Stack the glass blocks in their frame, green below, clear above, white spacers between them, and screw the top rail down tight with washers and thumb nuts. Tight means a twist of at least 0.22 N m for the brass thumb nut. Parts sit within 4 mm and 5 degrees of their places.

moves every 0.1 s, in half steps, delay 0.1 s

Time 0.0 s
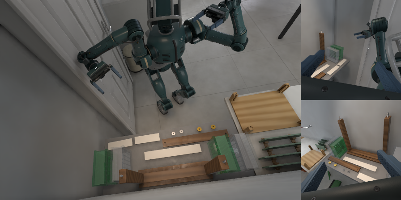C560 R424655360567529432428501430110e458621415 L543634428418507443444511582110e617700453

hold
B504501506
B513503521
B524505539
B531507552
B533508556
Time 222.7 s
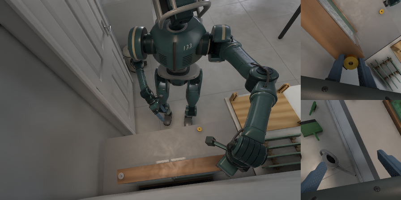C560 R484761358552569449492445417110e438717458 L543663266499600500572500569029e579627330

L500500500500502500500
L500500500500506500500
L500500500500512500500
L500500500500516500500
L500500500500516500500
hold
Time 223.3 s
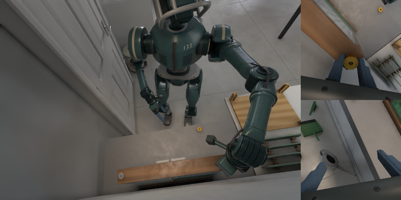C560 R484761358552569449492445417110e438717458 L543663266499600500577500564028e579627330

L500500500500506500500
hold
hold
L500500500500502500515
L500500500500502500511
hold
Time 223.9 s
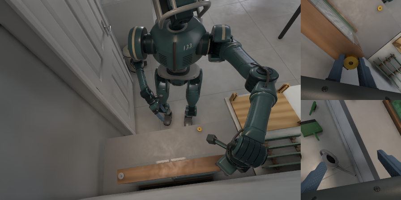C560 R484761358552569449492445417110e438717458 L543663266499600500579501562030e579627330

hold
hold
hold
L504466509500496500500
L509440523502490500500
L519454545502478502500
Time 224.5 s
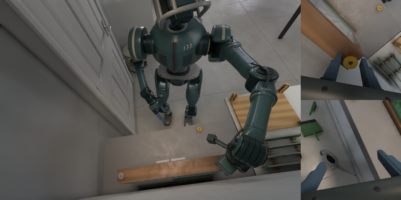C560 R484761358552569449492445417110e438717458 L544660267499600500578500562039e579626330

L528488566502466502503
L535508575503460505500
L532510577503460505500
L530512576503460505500
L528514576503462505500
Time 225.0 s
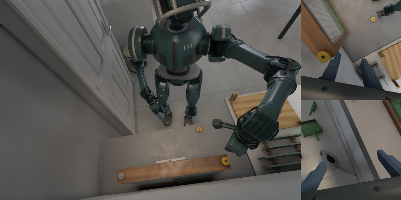C560 R484761358552569449492445417110e438717458 L551656283496600501558501582042e599625336

L528524576505462505500e572512543
L526538577505460503503
L519560574503462503500
L512580568503466505500
L502594558503474505500
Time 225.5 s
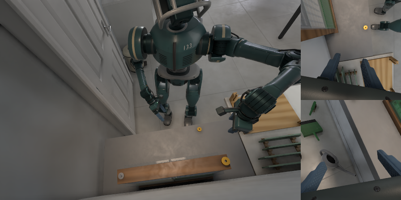C560 R484761358552569449492445417110e438717458 L557664303493600501526501597045e618630347

L494602548502480502500
L489606541502482500500
L486608536502482500500e514530509
L484608533500482500503e507526504
L481606531500480498500
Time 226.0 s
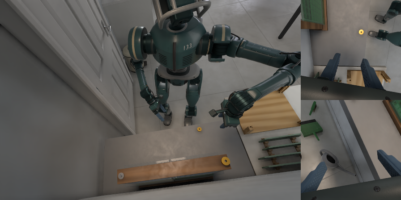C560 R484761358552569449492445417110e438717458 L556691315490600500506500600045e626640353

L477608532501478496500
L475606529501478496500
L473606529501476496500
L471606528501474494500e467534466
L470604526500472492500
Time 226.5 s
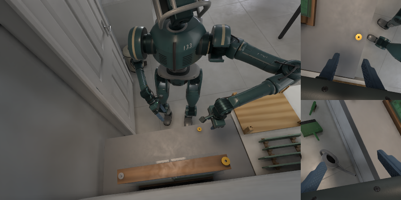C560 R484761358552569449492445417110e438717458 L550720323494600500485500599048e622649348

L472602526500472492500
L476586523501478496500
L482568518501482496500
L488538510
L495514503
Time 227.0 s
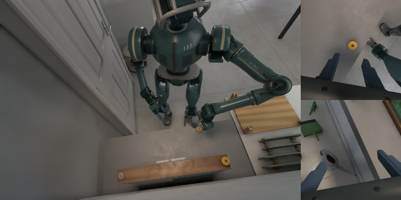C560 R484761358552569449492445417110e438718458 L543744329500600500464500593048e611660340

hold
hold
hold
hold
L500526500
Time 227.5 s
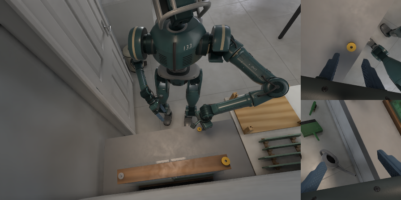C560 R484761358552569449492445417110e438718458 L542746329500600500463500593048e610661340

L500552500500498500500
L500566502e482530496
L498564500e480528496
L498556500e484524497
L498548500
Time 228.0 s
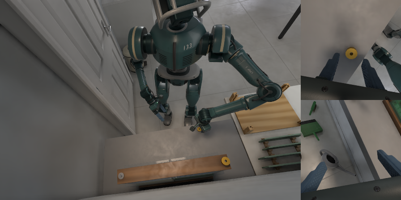C560 R484761358552569449492445417110e438717458 L542759329500600500462500593048e607667339

L500536500
L500526502
L500518500
L500514500
L500508500
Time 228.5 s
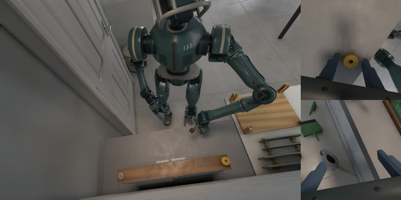C560 R484761358552569449492445417110e438717458 L542767329500600500462500593048e604672339

hold
L500500500
L500500500500500502467
hold
hold
hold
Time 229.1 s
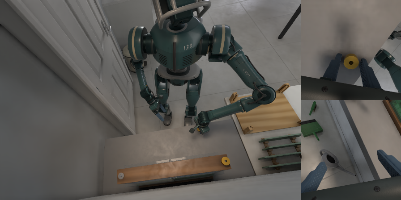C560 R484761358552569449492445417110e438717458 L542768329499600500462500593035e604672339

hold
hold
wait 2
L501462496
L500424490500498500500
L497400479500494500500
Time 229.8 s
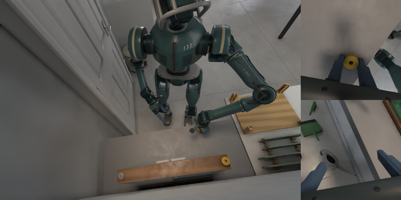C560 R484761358552569449492445417110e438717458 L542766329499600500462500593029e605671339

L494396470500492498500e515444495
L494394462500492498500e508444493
L495394460500490500500e505444495
L495398460500490500500e508454500
L495396460500490500500e502456498
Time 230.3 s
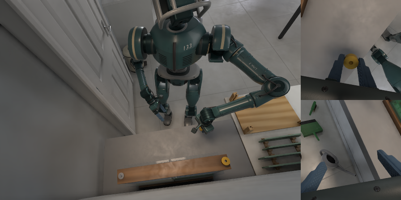C560 R484761358552569449492445417110e438717458 L541738321499600499456500590029e609657338

L495394458500490498500e499456496
L497398458500490498500e495454497
L495396458500490500500
L495396460500490500500
L493394459500492500500
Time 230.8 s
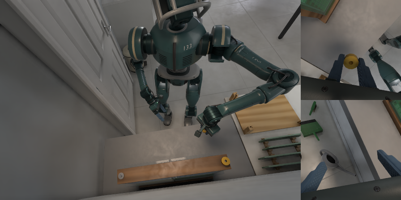C560 R484761358552569449492445417110e438718458 L540711311500600499448501585029e609645338

L495398460500492500500
L495396460500490500500
L495396460500490500500
L493396459500490500500
L495396460500490498500e464450494
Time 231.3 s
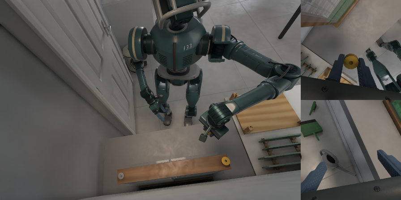C560 R484761358552569449492445417110e438718458 L539683300499600499441500581029e604635337

L495398460500490498500
L495398460500490500500
L495414466500492500500
L497432475498494500500e467462503
L499464485e481472504
